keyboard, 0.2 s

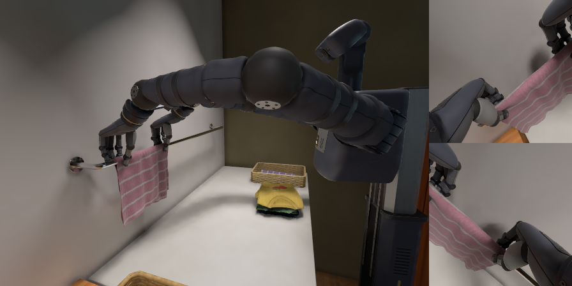R -205 153 790, -13 99 5, -96 -14 23, 12, tips 16 29 126, 22 57 127, 3 54 127, -14 53 123, -27 49 109. L -273 153 610, -13 99 5, 87 14 -47, 10, tips 15 -32 125, 21 -58 127, 3 -56 127, -13 -55 123, -28 -51 110. Base. Camera 492, 0 18 98, 100 3 0

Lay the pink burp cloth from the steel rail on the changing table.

R> a2 r1 w1 x12 L> a2 r1 w1 x10
